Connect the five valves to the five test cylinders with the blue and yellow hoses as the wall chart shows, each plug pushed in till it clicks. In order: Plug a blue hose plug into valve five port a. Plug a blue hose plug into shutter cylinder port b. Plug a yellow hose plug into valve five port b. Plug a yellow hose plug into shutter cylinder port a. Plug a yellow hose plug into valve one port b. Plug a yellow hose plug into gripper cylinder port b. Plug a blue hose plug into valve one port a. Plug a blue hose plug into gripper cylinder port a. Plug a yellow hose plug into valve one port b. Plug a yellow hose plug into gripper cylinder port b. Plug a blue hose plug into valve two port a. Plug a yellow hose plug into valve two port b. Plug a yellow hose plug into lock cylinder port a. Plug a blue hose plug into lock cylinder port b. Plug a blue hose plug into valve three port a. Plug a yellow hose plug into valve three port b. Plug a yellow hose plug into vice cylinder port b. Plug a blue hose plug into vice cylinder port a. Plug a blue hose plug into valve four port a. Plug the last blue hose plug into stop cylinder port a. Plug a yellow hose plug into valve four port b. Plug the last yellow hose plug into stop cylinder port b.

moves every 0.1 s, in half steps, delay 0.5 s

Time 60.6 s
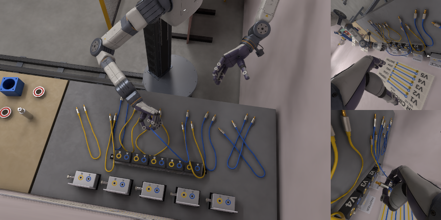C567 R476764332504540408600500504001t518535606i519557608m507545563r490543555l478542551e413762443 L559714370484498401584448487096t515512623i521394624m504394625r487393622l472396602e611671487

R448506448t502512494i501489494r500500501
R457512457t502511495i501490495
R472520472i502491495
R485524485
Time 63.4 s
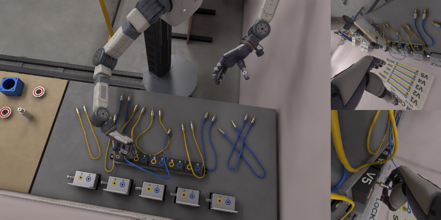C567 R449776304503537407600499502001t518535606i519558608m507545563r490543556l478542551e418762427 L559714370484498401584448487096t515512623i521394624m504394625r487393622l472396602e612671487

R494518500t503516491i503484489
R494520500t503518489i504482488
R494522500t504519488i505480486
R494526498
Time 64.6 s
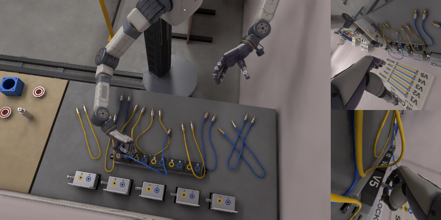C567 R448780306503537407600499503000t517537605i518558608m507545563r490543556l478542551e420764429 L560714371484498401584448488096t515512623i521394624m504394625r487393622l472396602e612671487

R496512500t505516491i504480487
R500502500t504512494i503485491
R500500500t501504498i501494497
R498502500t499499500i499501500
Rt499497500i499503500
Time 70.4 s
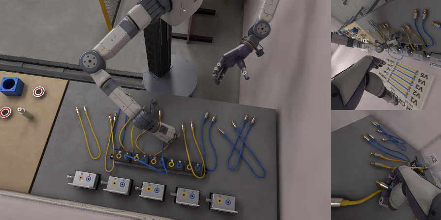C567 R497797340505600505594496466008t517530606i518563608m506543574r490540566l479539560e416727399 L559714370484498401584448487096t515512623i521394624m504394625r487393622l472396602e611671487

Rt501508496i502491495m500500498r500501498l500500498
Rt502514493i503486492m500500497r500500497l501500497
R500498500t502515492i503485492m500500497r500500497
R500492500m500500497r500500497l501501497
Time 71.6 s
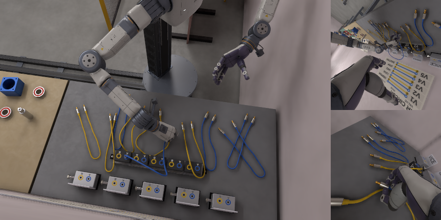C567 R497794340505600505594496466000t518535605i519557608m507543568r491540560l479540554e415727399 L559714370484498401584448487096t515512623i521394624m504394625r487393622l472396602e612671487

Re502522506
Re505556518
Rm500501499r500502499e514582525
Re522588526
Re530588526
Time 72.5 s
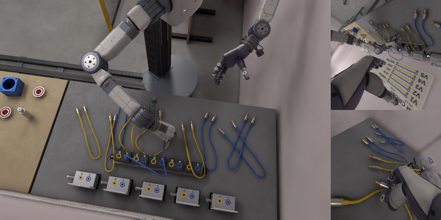C567 R497792340505600505594496466001t518535605i518557608m507544563r490542556l478542551e416736403 L559714370484498401584448487096t515512623i521394624m504394625r487393622l472396602e611671487

Re567570517
Re567558513
hold
Re516512501
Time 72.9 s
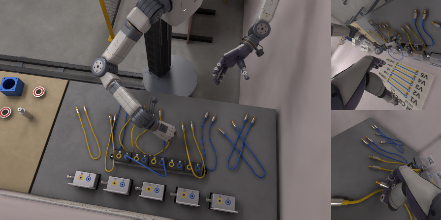C567 R497792340506600505594496466001t518535605i518557608m507545563r490543556l478542551e423754408 L559714370484498401584448487096t515512623i521394624m504394625r487393622l472396602e612671487

hold
hold
hold
R500478498500500502500
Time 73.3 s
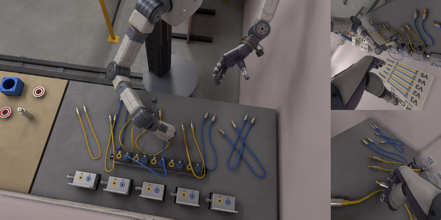C567 R497792340506600505594496466001t518535605i518557608m507545563r490543556l478542551e436769412 L559714370484498401584448487096t515512623i521394624m504394625r487393622l472396602e611671487

R500454496
R497428488494500502500
R495416482490500503500
R492400475482500505500
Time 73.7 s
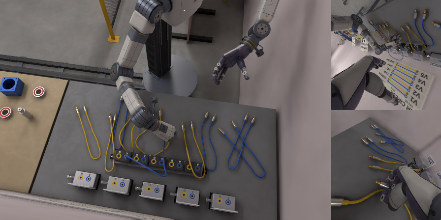C567 R497792340506600505594496466001t518535605i518557608m507545563r490543556l478542551e438770412 L559714370484498401584448487096t515512623i521394624m504394625r487393622l472396602e611671487

R490396471477500510500
R487396465471500512500
R487396459467500512500
R485402453465500513500
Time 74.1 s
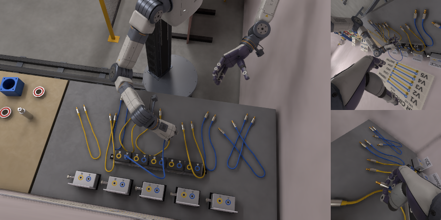C567 R496784339504600503594497466001t518535605i518557608m507545563r490543556l478542551e437767409 L559714370484498401584448487096t515512623i521394624m504394625r487393622l472396602e611671487

R484410449463500515500
R482416441461500515500
R479426437463500515500
R477436429461500515500
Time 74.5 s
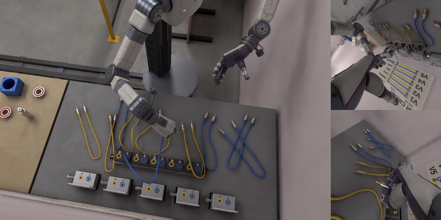C567 R494763332498599487594498467001t518535605i518557608m507545563r490543556l478542551e435758401 L559714370484498401584448487096t515512623i521394624m504394625r487393622l472396602e611671487

R474448422461502515500
R472466414463502513500
R469480406463500513500
R467502402463500515500
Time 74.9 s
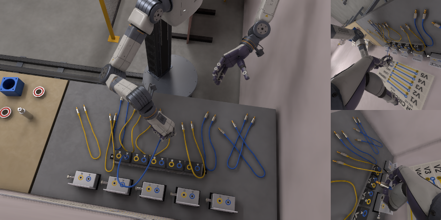C567 R490744321489592463594498467001t518535605i518557608m507545563r490543556l478542551e432748394 L559714370484498401584448487096t515512623i521394624m504394625r487393622l472396602e611671487

R467522400461500515500
R469548406463500513500
R472568414467500512500
R477588429473500510500
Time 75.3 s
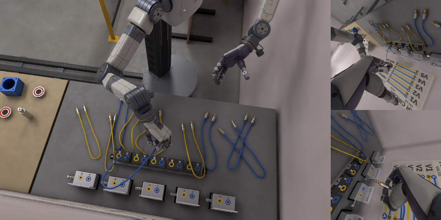C567 R485732304479578440594499467001t518535605i518557608m507545563r490543556l478542551e431740391 L559714370484498401584448487096t515512623i521394624m504394625r487393622l472396602e611671487

R482598445478500508500e525548512
R489600463488500505500
R492592476494500502500
R495578486
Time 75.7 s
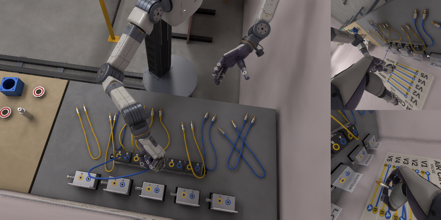C567 R478735283473558423594500467001t518535605i518557608m507545563r490543556l478542551e432741390 L559714370484498401584448487096t515512623i521394624m504394625r487393622l472396602e611671487

R498564494
R500548496
R500536500
R500518500
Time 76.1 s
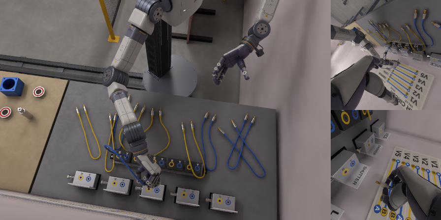C567 R474752271470544416594501467001t518535605i518557608m507545563r490543556l478542551e437748392 L559714370484498401584448487096t515512623i521394624m504394625r487393622l472396602e611671487

hold
hold
hold
R500514500t502516492i504483489
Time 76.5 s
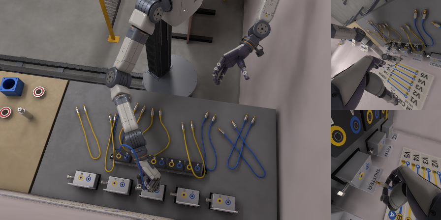C567 R473766269470543415594501467001t518535605i518557608m507545563r490543556l478542551e439752393 L559714370484498401584448487096t515512623i521394624m504394625r487393622l472396602e611671487

R500530500500500498500t502518490i504481487
R500538502t502519489i504481486
R502536502
R502528502
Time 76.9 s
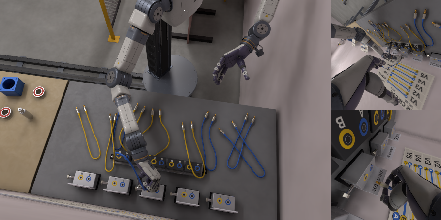C567 R473768269470543415594500467001t518535605i518557608m507545563r490543556l478542551e439753393 L559714370484498401584448487096t515512623i521394624m504394625r487393622l472396602e611671487

R502518502
R500508504
R500508506
R500510506
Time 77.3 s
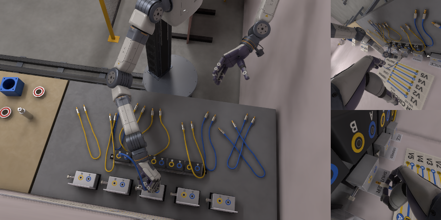C567 R473773269470544415594500467000t517535605i519557608m507545563r490543556l478542551e440754394 L559714370484498401584448487096t515512623i521394624m504394625r487393622l472396602e611671487

R500516504
R498518502
R498522502
R496522502e504506504
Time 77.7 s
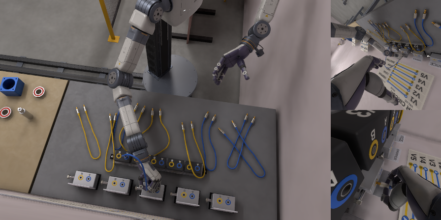C567 R473777269470543415594499467000t517536604i519557608m507545563r490543556l478542551e440755395 L559714370484498401584448487096t515512623i521394624m504394625r487393622l472396602e611671487

R496526502e504506504
R496530502e502506504
R496532502e500506504
R496536502e500506504
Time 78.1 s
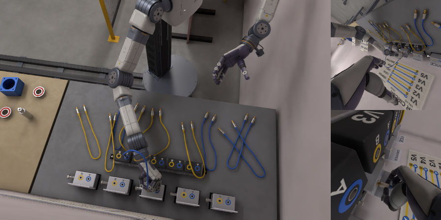C567 R474778270470543415594499467000t517536604i519557607m507545563r490543556l478542551e440756395 L559714371484498401584448487096t515512623i521394624m504394625r487393622l472396602e611671487

R498536502e500506504
R498532504e500504504
R496530504e500504504
Re498504504
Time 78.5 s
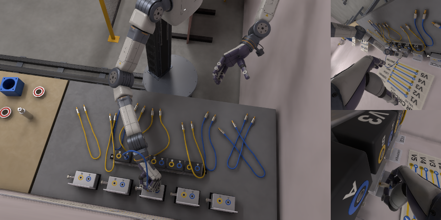C567 R473779270470543415594499467000t516537604i519557607m507545563r490543556l478542551e441756396 L559714371484498401584448487096t515512623i521394624m504394625r487393622l472396602e612671487

hold
hold
hold
R498514502t505517492i504481488
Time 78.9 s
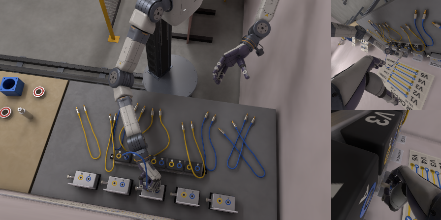C567 R473780270470542414594498466000t515537604i519557608m507545563r490543556l478542551e441757396 L559714371484498401584448487096t515512623i521394624m504394625r487393622l472396602e612671487

R500502500t505516492
R500500500t504511495i503487492m500499503r500499502l500499501
Rt502501500i500498497m500498507r500499504l501497503
Rt501493504i499507500m500499506r500497507l501498507
R500502500t501493502i499507500m500500509r500498507
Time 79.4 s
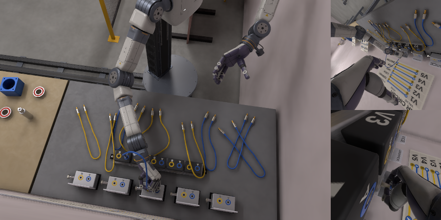C567 R473781270470543414594498466000t515537604i519557608m507545562r490543556l478542551e441757396 L559714371484498401584448487096t515512623i521394624m504394625r487393622l472396602e612671487

Rt501493501i499506500m499501508r500499505l500500504
Rt501498500m499501507
Ri500501500m499501506r500500502l500500501
R500502498t499494500i499505500m500501506
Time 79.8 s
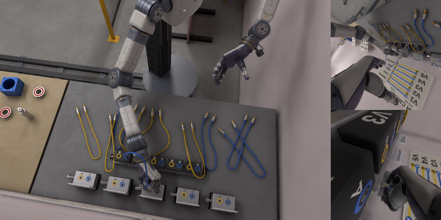C567 R473780270470544415594499467000t516536605i518558608m507544565r490542558l478540553e440756396 L559714370484498401584448487096t515512623i521394624m504394625r487393622l472396602e611671487

R503496512t497485504i497517505
R506486530502500500500t497482512i497524516
R508474552t499477516i499524515
R503466574t501482512m500500498e474534554
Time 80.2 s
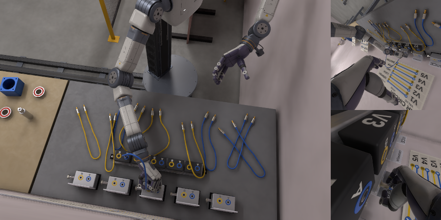C567 R473780270470543415594500467011t518528607i517565608m506543572r490540565l479539559e440756396 L559714371484498401584448487096t515512623i521394624m504394625r487393622l472396602e611671487

R497464590t501490505i501505502m500499497e469538566
R487462601t499496501e463534575
R479464604e460528579
R476466606502500500500e460520579
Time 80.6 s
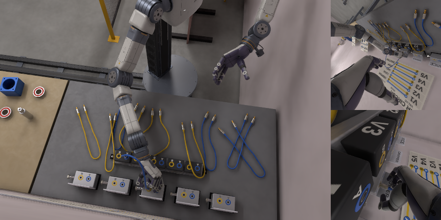C567 R474779273470544415594500467033t515515613i514583617m506544578r490540566l479539559e439758398 L559714370484498401584448487096t515512623i521394624m504394625r487393622l472396602e611671487

R475470604512496499500e453500566
R477472596526492496500e449480546
R478478588534490496500
R482482580538490495500
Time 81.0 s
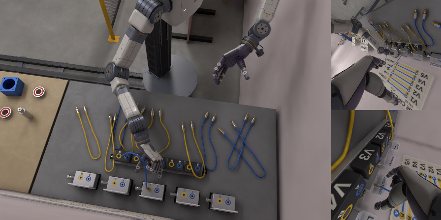C567 R474772291470544415594500467057t516498625i515597625m506543575r490540566l479539559e432765411 L559714370484498401584448487096t515512623i521394624m504394625r487393622l472396602e611671487

R487486573540488497500
R495490567540488497500t501505500i500493500
R508498558540488495500t501509496i500487491
R524508548540490495500t500510492i500488489
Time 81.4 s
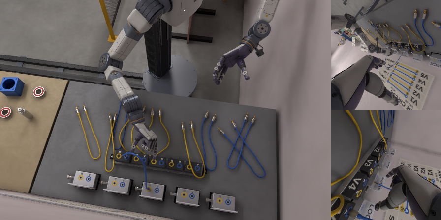C567 R469766312473551418595501469058t515497625i515597625m506543575r490540566l479539559e423766425 L559714370484498401584448487096t515512623i521394624m504394625r487393622l472396602e611671487

R540514531540490495500t500511485i501489484
R553516516540488495500t500511486i501490490
R561512508540488495500t501512490i501490494
R560508504540490495500t501512496i501491499
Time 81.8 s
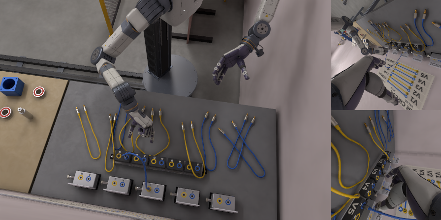C567 R466763328480571432597506478056t515498625i515595625m506543575r490540566l479539559e415759427 L559714370484498401584448487096t515512623i521394624m504394625r487393622l472396602e611671487

R562506503540490495500t501507499i501495500
R560504504538488495500t501507499i500495500
R562504503538488495500t500499499i500497499m500500499r500500499
R562506503538488495500t500498500i500498500r499500500
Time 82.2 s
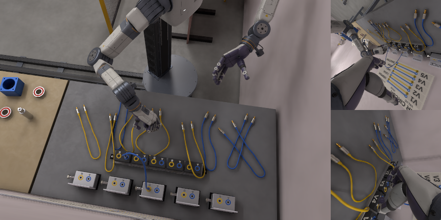C567 R474766336487587453599507487031t516514611i516577609m506543575r490540566l479539559e414753420 L559714370484498401584448487096t515512623i521394624m504394625r487393622l472396602e611671487

R562508501536490495500t500501500i500499500r499500500
R560510500534492496500r500500501
R554516498532492496500t500502499i500497499r501500500
R552522496530492496500t501506498i502492497m500500498r500500498l500500498e565524461
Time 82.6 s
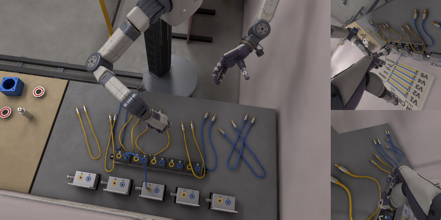C567 R486768338493597478600507497015t517525607i517568608m506543575r490540566l479539559e418744406 L559714370484498401584448487096t515512623i521394624m504394625r487393622l472396602e611671487

R554532498530492496500t501500500i500499500m500500501r500500499l501500500e580554468
R556546498532490496500t500500501i499503501r500500501l500500501
R548558501530490496500t500499501r500500501
R534562506520494497500
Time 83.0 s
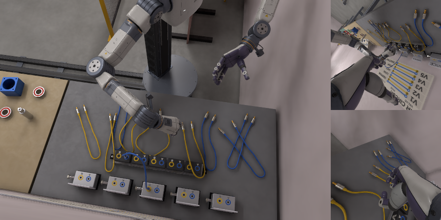C567 R499770339496600503600504506013t517526606i517566608m506543574r490540566l479539559e424732393 L559714370484498401584448487096t515512623i521394624m504394625r487393622l472396602e611671487

R519556511510498499500
R507542512
R501528510
R500516504500500500500
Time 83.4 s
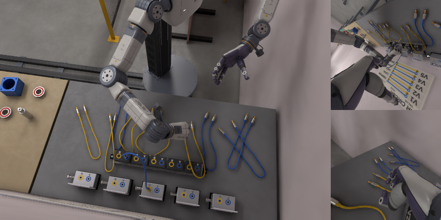C567 R510776339498597525599499512010t518528606i518564607m506543574r490540566l479539559e439740385 L559714370484498401584448487096t515512623i521394624m504394625r487393622l472396602e611671487

R500506500
hold
hold
hold
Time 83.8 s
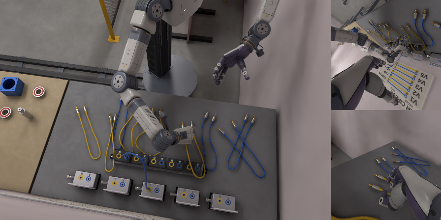C567 R515787341498594535599497515011t517528606i517566608m506543575r490540566l478539560e448746385 L559714370484498401584448487096t515512623i521394624m504394625r487393622l472396602e611671487

R500502502t500501500i500499500
R501514510498500500500t500502500i500498500m500500499
R501526518496500500500t501505498i501495498m500500498r500500498l501500498
R502536522496500500500t500502499i500498499m500501500r500500499l501500500
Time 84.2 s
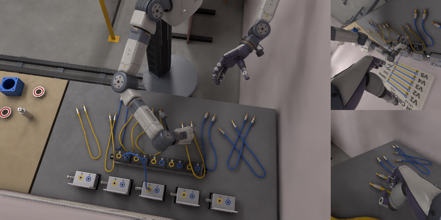C567 R515789342498594535599497515011t517528606i517566608m506543575r490540566l478539560e447747385 L559714370484498401584448487096t515512623i521394624m504394625r487393622l472396602e611671487

R501536520496500498500t500504498i501496498m500501498r500501498l500500498
R501530514t500499501i500500501m500500501r500500501l500500501
R501522508t500498502i500501502m500500501
R500512504
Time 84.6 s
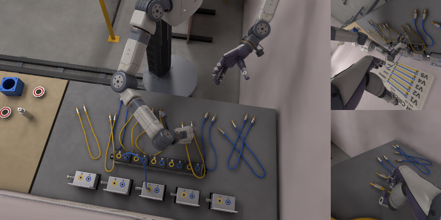C567 R515791343498594534599497515009t518530606i518565608m506543574r490540566l478539560e447747386 L559714370484498401584448487096t515512623i521394624m504394625r487393622l472396602e611671487

hold
Rt499498502
Rt500503502i500495500
Rt500503501
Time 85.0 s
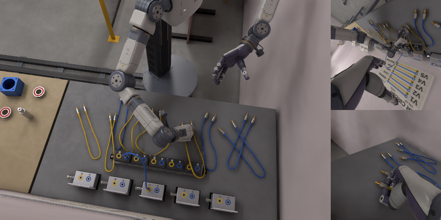C567 R515797347499595532599496515005t518533605i518562607m506543573r490540565l479539559e444750389 L559714370484498401584448487096t515512623i521394624m504394625r487393622l472396602e611671487

Rt500503501i501495500
Rt500501500i501497499
Rt500506497i501492495m500500498r500501498l500500498
R500506502t501512494i502488492m500500497r500500497
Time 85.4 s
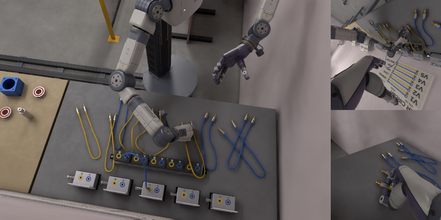C567 R515798347499595531599496515006t518532605i518563608m506544574r490540566l479539560e444750389 L559714371484498401584448487096t515512623i521394624m504394625r487393622l472396602e612671487

R500502502t501513494i502487492m500500497r500500497l501500497
R500496500t502514494i503486493m500500497r500500497
R500490500m500500497r500500497l501501498
R500480500t503512494i497489494m500500497r500500497l501500498
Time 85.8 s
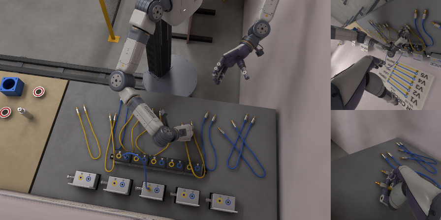C567 R515798347499595531599496515002t518534606i519559608m506544574r490540566l479539560e444750389 L559714371484498401584448487096t515512623i521394624m504394625r487393622l472396602e612671487

R500474500t502508496i501493497m500500497r500500497l500500498
R500482500t501506497i500495497m500500497l500500498
Rm500500497r500501497l500500498
Rm500500497l500501498
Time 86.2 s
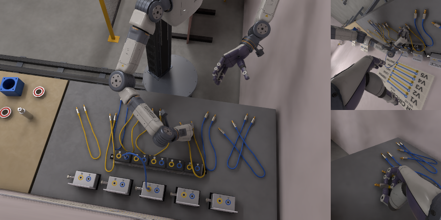C567 R515797347499595532599497515000t517535605i521557607m506544570r490540562l479539556e444750389 L559714370484498401584448487096t515512623i521394624m504394625r487393622l472396602e611671487

R500500500i501494497m500501498
R500496500t501508496i501493496r499501499l500501499
R498480500498500500500t502510495i502491495m500501499l500501499
R498460500492500499500r500501499
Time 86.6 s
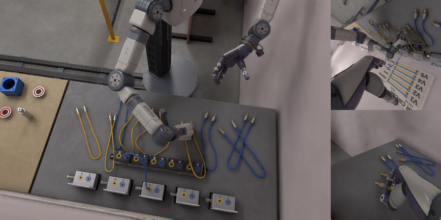C567 R515794347499595532599497515001t518535606i518558608m506544566r490540559l479540553e443749389 L559714370484498401584448487096t515512623i521394624m504394625r487393622l472396602e611671487

R492444499480500495500t501511495i502490495r500502499
R486438499469500494500
R480442497464500495500
R478448496461500493500e435448519
R475458494463498493500
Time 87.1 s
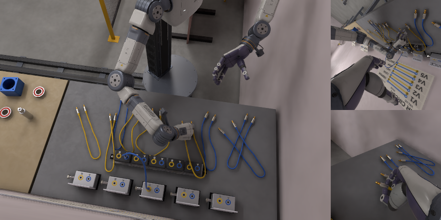C567 R515792347499595531599497515001t518535606i518558607m506545563r490542557l478541552e442748388 L559714370484498401584448487096t515512623i521394624m504394625r487393622l472396602e611671487

R473462492463498493500
R471468490461498493500
R467474488461500493500
R465478488462500495500
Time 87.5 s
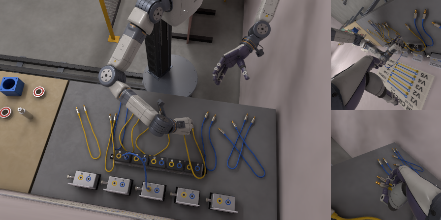C567 R513781346501599513599497516001t518535606i519558608m506545563r490543556l478542551e432741390 L559714370484498401584448487096t515512623i521394624m504394625r487393622l472396602e612671487

R463482487464500495500t502513493i502488494
R463484485464498495500t502511494i502489495
R463488485464500495500i502490495
R463490485462500495500t502510495
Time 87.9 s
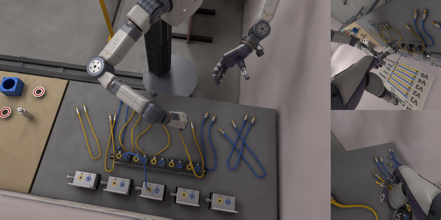C567 R508773343507599486598496518001t518535606i519558608m506545563r490543556l478542551e422735396 L559714370484498401584448487096t515512623i521394624m504394625r487393622l472396602e612671487

R463494485461500493500
R461494485461498493500
R459496483462498495500
R457496481462500495500
